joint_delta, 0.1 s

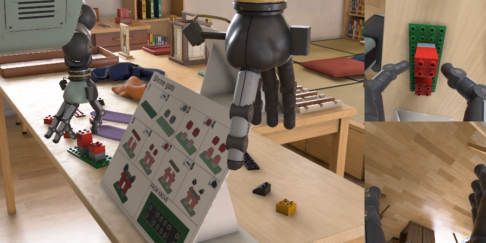R joints 39 137 -54 140 -60 18 75, 202 -503 1115, 1 -1 -100, 82 58 0, 126, tips 0 -75 145, 23 74 147, 0 74 147, -23 74 147. L joints 73 76 -119 130 -54 -31 -35, 267 330 847, 0 -1 -100, 99 16 0, 45, tips 0 32 144, 23 -95 135, 0 -30 146, -23 -94 136. Torso joints 836. Base. Camera -175 -981 1336, 47 82 -32, 87 -50 -1

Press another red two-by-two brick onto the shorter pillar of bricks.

R500500499500500500500500 L508511505510486505504501t500500500i500496497m500500500r500493494 B500500500
